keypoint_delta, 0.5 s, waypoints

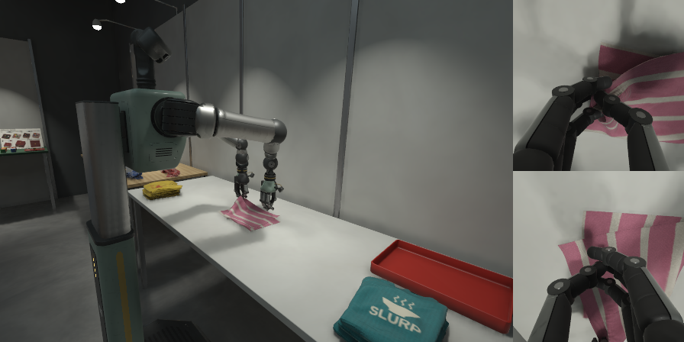R 72 464 1220, -1 100 0, -73 -1 -68, 0, tips 0 1 141, 23 -5 143, 0 12 149, -23 -5 143. L -78 465 1385, 0 100 0, 67 0 -74, 0, tips 0 3 142, 23 7 141, 0 -13 149, -23 8 141. Base. Camera 533, 0 22 98, 100 -1 0

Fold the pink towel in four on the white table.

R495497494502500502496500496t500493503i500507504m500493498r500507504 L496497495499499499499499499t500484490i500500499m500520492r500501500 B500500500
